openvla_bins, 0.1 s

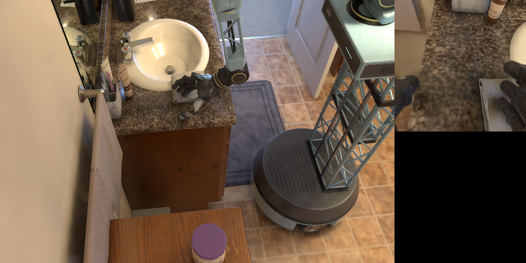R -65 -122 1487, -78 40 49, -6 -82 57, 118, tips 0 -72 176, 30 69 178, 0 70 178, -30 68 178. Camera 1177, -1 -59 -81

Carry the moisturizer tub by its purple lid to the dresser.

129 119 116 128 128 128 198 128 128 128 128 128 128 128 128 128 128 128 128
